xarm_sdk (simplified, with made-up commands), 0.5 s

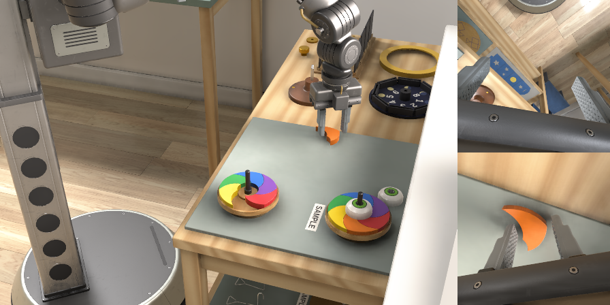R 581 -332 32, 0 0 -100, 99 -12 0, 46. L 313 50 287, 0 0 -100, 0 100 0, 110. Base. Camera -48 -1485 879, 25 78 -57, 95 -32 -3
right.set_servo_cartesian([580.9, -332.4, 31.8, -179.8, -0.1, 82.8])
right.set_gripper_position(354)
left.set_servo_cartesian([313.3, 49.7, 287.0, 180.0, 0.0, -179.9])
left.set_gripper_position(850)
base.move(0.0, 0.0, 0.0)

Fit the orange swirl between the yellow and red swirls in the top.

right.set_servo_cartesian([580.1, -332.4, 35.3, -179.8, -0.1, 82.8])
right.set_gripper_position(193)
left.set_servo_cartesian([313.2, 49.9, 287.2, 180.0, 0.0, -179.9])
base.move(-0.1, 0.0, 0.0)
